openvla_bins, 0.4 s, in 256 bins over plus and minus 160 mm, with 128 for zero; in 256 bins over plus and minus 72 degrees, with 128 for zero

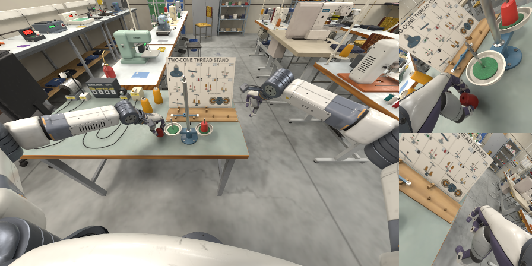R 245 -111 658, 0 67 74, 0 -74 67, 41, tips 15 8 117, 15 86 118, 6 44 74, -9 41 66, -22 39 59. L -216 -11 715, 0 67 75, -50 65 -58, 26, tips 15 -26 124, 24 -67 125, 6 -67 125, -10 -40 62, -21 -39 56. Camera 555, 0 -67 -74

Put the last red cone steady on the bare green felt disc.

128 128 128 128 128 128 111 128 128 128 128 128 128 128 128 128 128 128 128 128 128 128 131 103 99 128 128 128 32 128 128 128 128 128 128 128 128 128 128 128 126 127 128 126
